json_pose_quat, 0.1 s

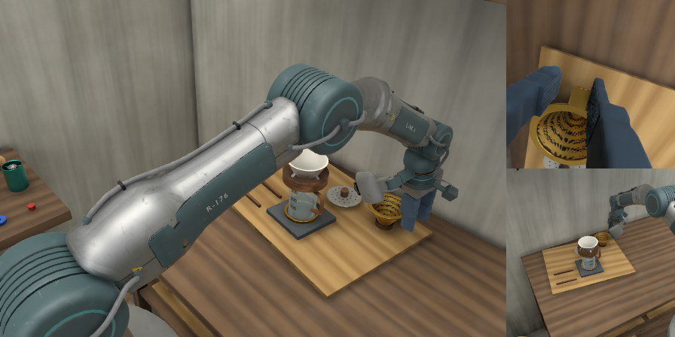R 787 -73 71, 12 -1 -99, -98 14 -12, 34. Base. Camera -36 -382 757, 58 59 -56, 72 -69 2
{"arm": {"position": [0.787, -0.073, 0.071], "rotation": [0.041, -0.653, 0.755, -0.044], "gripper": 0.034}, "base": [0.000, 0.000, 0.000]}

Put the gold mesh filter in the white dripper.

{"arm": {"position": [0.788, -0.073, 0.067]}}
